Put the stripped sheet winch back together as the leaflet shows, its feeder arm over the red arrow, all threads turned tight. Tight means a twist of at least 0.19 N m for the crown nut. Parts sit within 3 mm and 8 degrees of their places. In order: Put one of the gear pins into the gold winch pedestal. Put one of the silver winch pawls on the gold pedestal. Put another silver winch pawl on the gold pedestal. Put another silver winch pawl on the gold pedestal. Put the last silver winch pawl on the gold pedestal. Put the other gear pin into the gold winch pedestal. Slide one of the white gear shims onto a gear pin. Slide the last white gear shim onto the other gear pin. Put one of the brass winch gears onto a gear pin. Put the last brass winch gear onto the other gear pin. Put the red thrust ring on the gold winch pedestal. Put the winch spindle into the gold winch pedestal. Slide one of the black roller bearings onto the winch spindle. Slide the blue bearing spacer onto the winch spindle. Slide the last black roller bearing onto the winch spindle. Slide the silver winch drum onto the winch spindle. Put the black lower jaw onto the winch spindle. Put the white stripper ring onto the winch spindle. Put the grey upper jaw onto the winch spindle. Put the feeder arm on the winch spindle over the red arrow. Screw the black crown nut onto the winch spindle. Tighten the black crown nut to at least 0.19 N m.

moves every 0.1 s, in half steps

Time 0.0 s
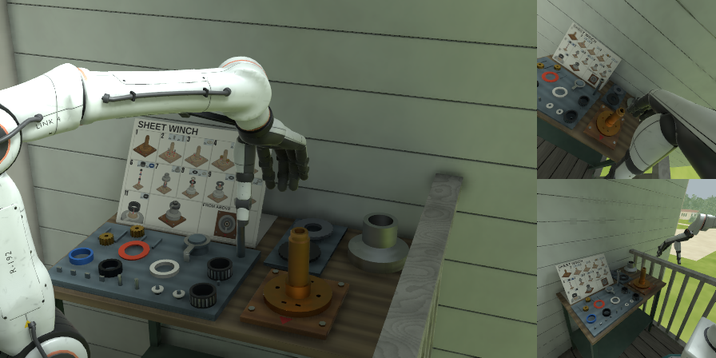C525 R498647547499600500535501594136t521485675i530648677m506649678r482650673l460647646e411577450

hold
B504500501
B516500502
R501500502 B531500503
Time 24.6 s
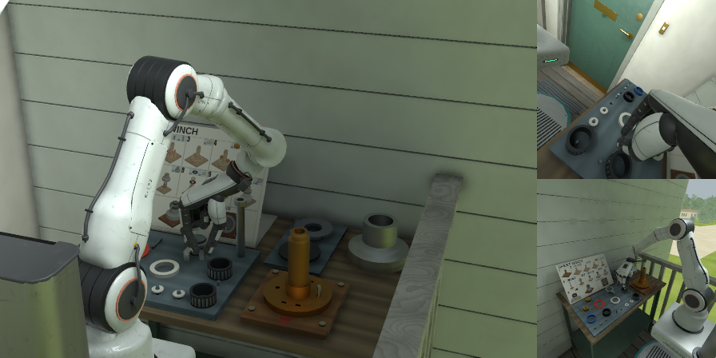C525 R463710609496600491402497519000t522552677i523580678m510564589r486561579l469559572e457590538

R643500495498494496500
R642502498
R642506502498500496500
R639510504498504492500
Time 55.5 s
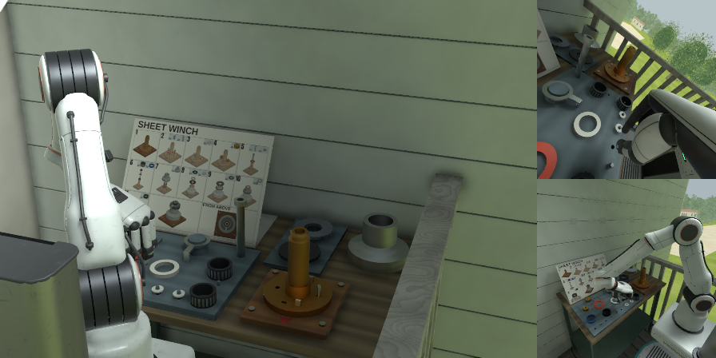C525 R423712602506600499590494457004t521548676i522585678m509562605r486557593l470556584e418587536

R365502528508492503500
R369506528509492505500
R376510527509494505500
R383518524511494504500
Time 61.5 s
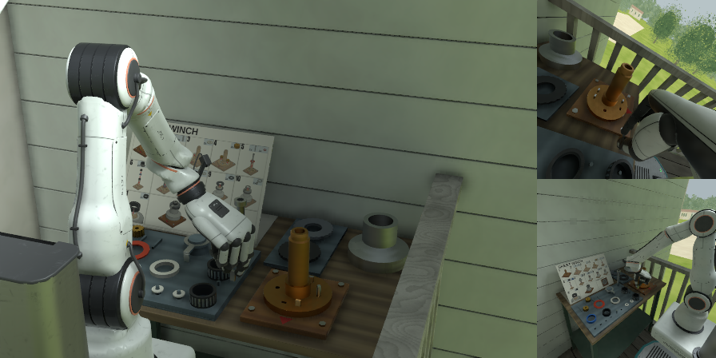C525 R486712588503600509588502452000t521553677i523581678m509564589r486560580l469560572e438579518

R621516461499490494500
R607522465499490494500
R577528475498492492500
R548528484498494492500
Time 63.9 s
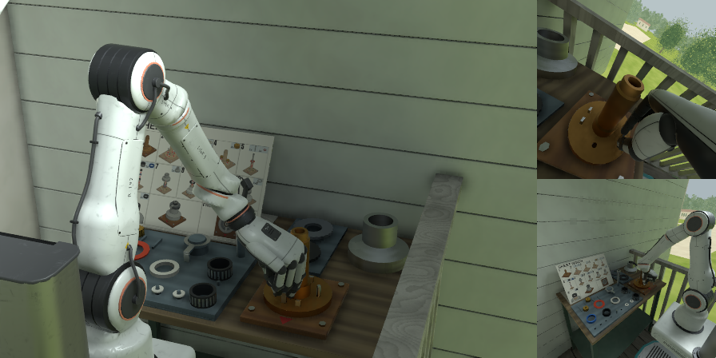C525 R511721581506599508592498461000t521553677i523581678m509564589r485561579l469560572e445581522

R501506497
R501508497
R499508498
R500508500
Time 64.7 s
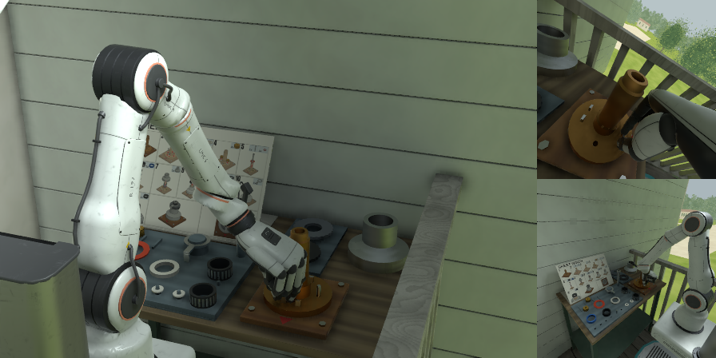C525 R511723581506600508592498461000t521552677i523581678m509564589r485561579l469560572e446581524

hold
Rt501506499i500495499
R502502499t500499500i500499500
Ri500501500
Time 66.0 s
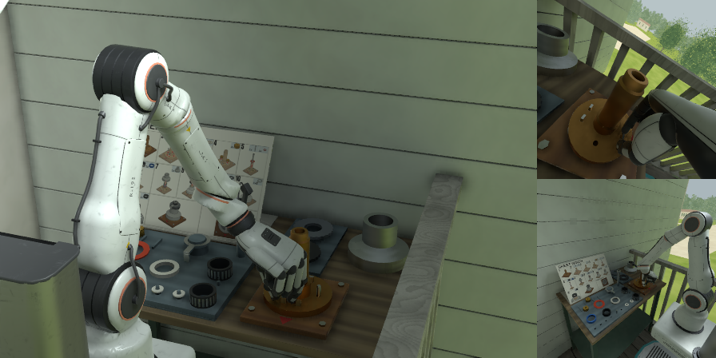C525 R511724581506600508592498461005t521547676i523584678m509564589r486561579l468560572e446581524

R500478500
R490466502501504502500
R470464507501512502500m500499503r499499502l501500502
R445472515501522502500i500499500r500496505l501499504
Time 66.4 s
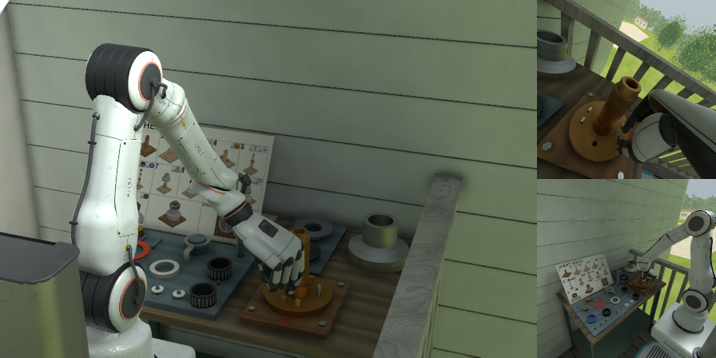C525 R509718582506599508590498457006t521548677i522586678m509564589r486560580l468560573e444580521

R414478524502532504500m500498510r500497508l502497507
R393484530503540505500t500501500m500499506l501498504
R381492533501544506500m500497507r500500503l502497505
R377494535499546507500m499498505r500500503l501498504
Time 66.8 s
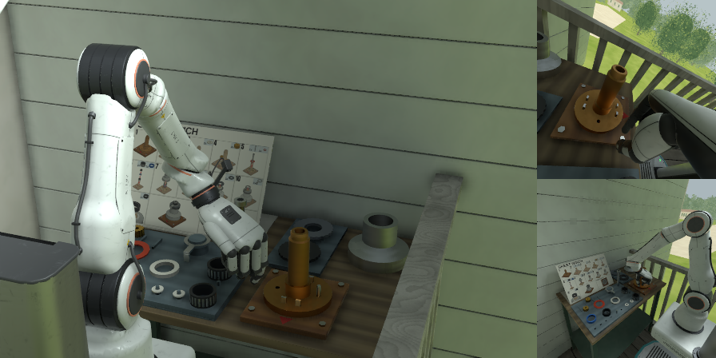C525 R491714586507599509578500437004t521548677i522585678m510562597r486557587l469557579e439581525

R375496534499546507500l501498504
R375496534498544505500m500501503r500500503l500500503
R378498532497540504500m500501502r500500503
R374496532497540504500m500501502r500500503
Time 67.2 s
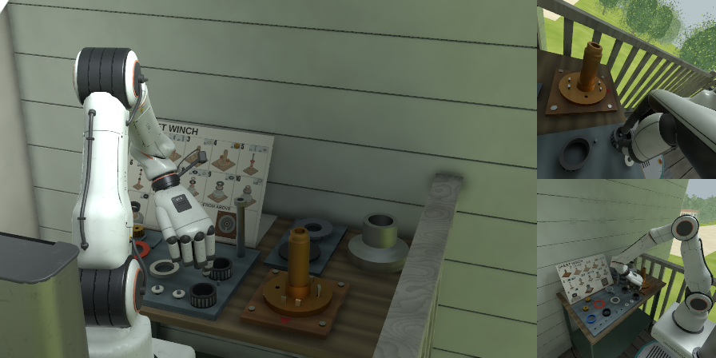C525 R461713595509599505549500413003t521548677i522585678m509560603r486557592l470555584e434585537

R376496531495538504500m500501502
R376496531495538504500m500501502
R378500532496536502500
R377502531496536502500
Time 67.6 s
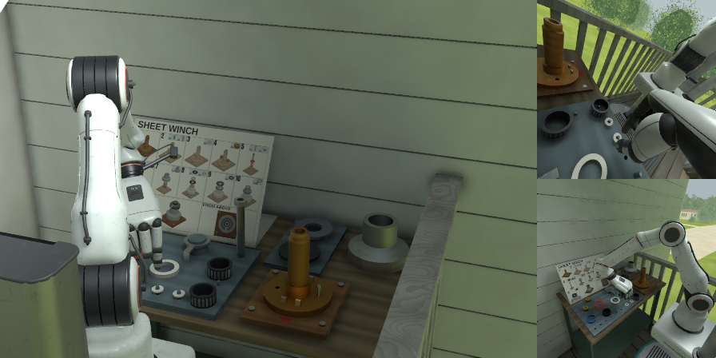C525 R434712601511599499523496403003t521548677i522585678m509561605r486557593l470555584e427592548

R386506529495532503500
R403510523496526502500
R431520517498518501500
R460520508499512503500
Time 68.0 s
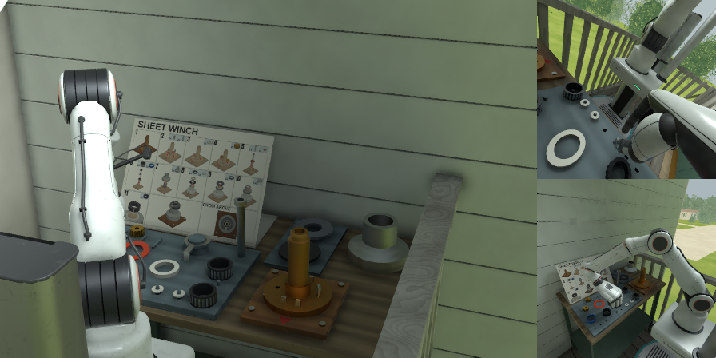C525 R413714606512599493503492400003t521548677i522585678m509561605r486557593l470555584e420601557

R484512503
R497502499
hold
hold
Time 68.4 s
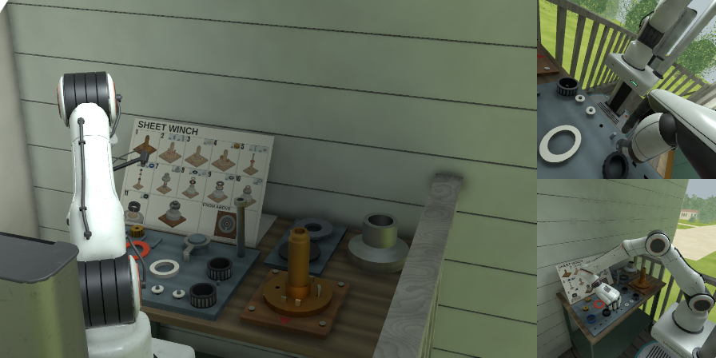C525 R410716607511599492501492400003t521548677i522585678m509561605r486557593l470555584e419602558

hold
hold
R503498496
hold
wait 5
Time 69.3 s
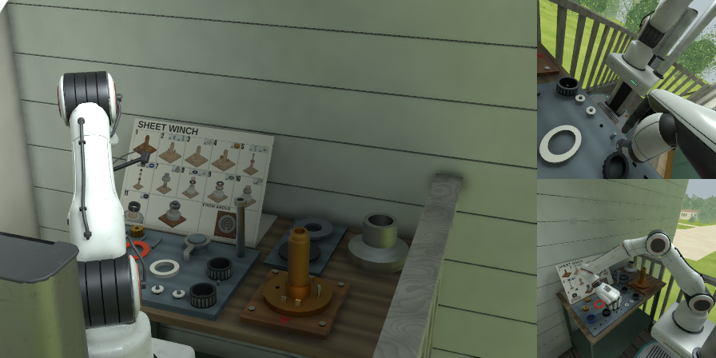C525 R411716607510599492501492400003t521548677i522585678m509561605r486557593l470555584e419602558

R507510490
R513524485
R516532482502500499500
R513532485
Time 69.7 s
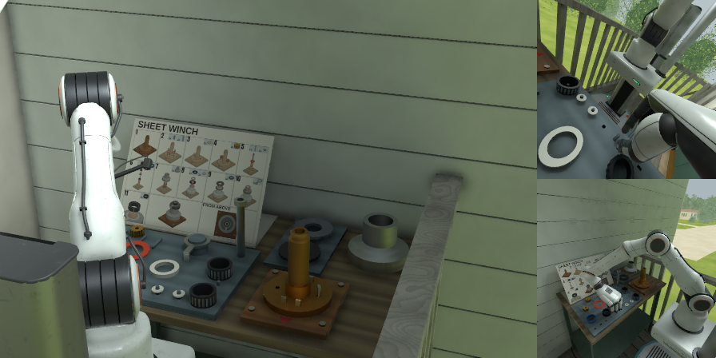C525 R412720605511599492501492400003t521548677i522585678m509561605r486557593l470555584e420602559

R509532487
R507528492t500505499i500498500
R506516493t500507499i500495500
R503504496
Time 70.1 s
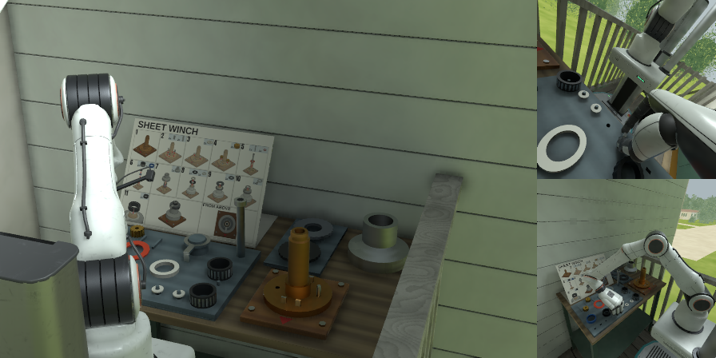C525 R414727603511599493501493400000t521551677i522584678m509561605r486557593l470555584e420604560

Rt500501500i500495500
Rt501502499i501497499
Rt501506498i501494498m500501497r500500498l501501498
Rt501510497i501492497m500499495r500500496l501501496
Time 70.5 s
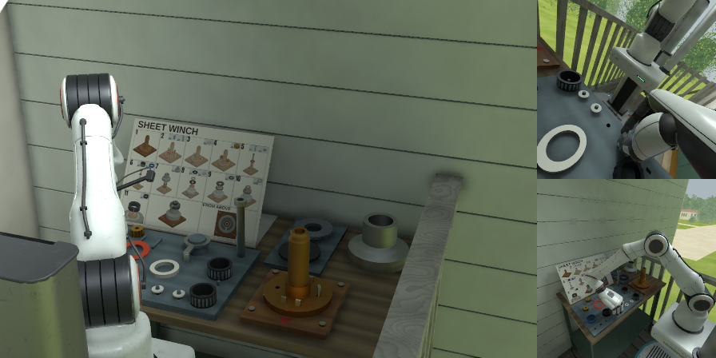C525 R414727603511599493501493400000t521553676i523580678m509562605r486557593l470555584e420603560

Rt501510497m500500495r500500496
Rt501510497i501491497m500500495r500500496l501501496
Rm500500495r500500496l501501497
Rm500500496r500501496l501501497
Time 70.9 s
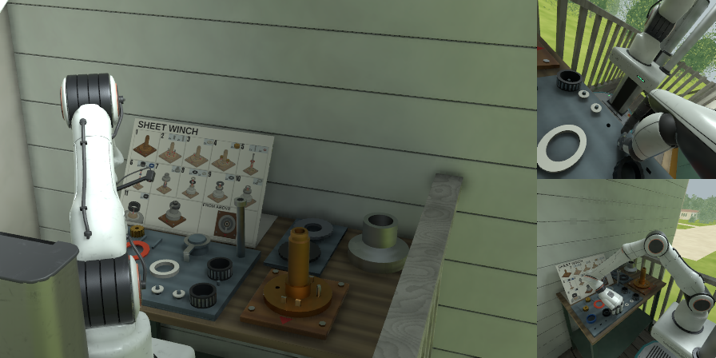C525 R414727603511599493501493400000t521554676i523580678m509562598r486557587l470557578e420603560

Rm500500496r499501496l500501497
Rm500500496r499501496l500501497
R501496497m500500496r499501496l500501497
R501478497m500501496r500501497l500501497
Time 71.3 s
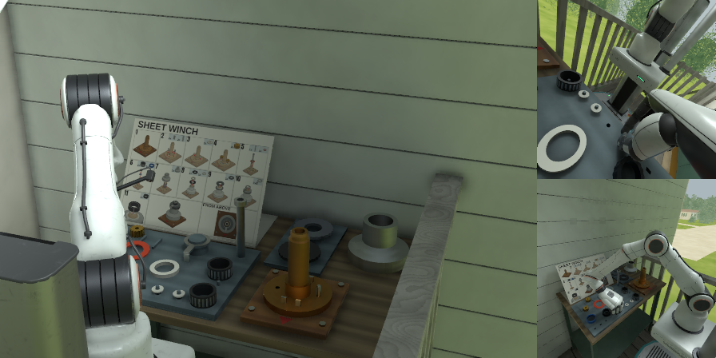C525 R414727603511599493501493400000t521554676i523580678m509562593r486558582l470558574e420603560

R505462497
R523458498500504500500m500502498r500502498l500501499
R545466497499510498500
R579474499499516498500
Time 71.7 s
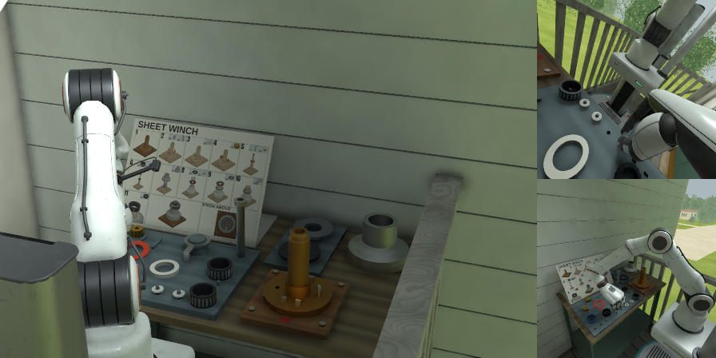C525 R419719603511599493498493400000t521554676i523580678m509564590r486560580l469560572e423600557

R609478498498520501500
R628484496498524501500
R634490493499524498500
R635492492499526498500
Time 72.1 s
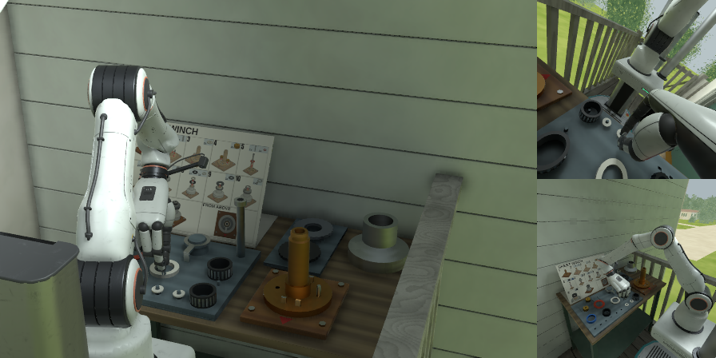C525 R444716603509599491481492402000t521554676i523580678m509564590r486560580l469560572e437598556

R633492491499524498500
R636494490499524498500
R630496486499522498500
R632498485500520496500
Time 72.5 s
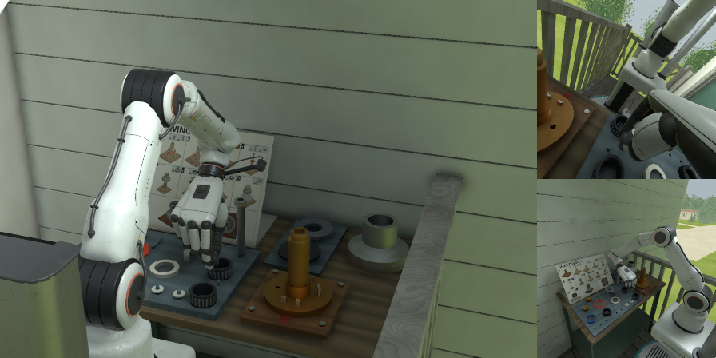C525 R473714601506599489463492407000t521554676i523580678m509564590r486560580l469560572e451601556

R635500481500518496500
R626504481501516497500
R618510483501512497500
R586518486498506496500
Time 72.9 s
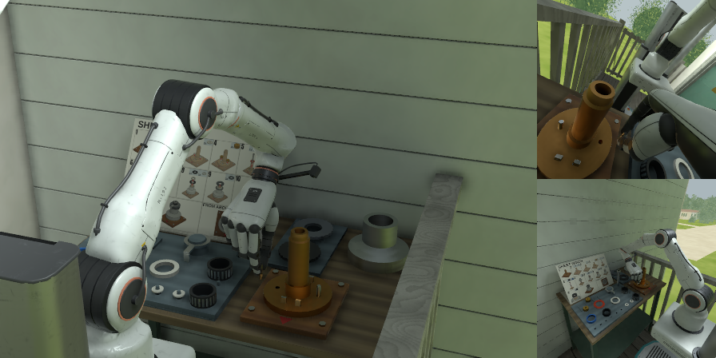C525 R501715598504599488452492413000t521554676i523580678m509564590r486560580l469560572e466607556

R551522492498502496500
R522516496500500496500
hold
R497498499t503509497m500500499r499501499
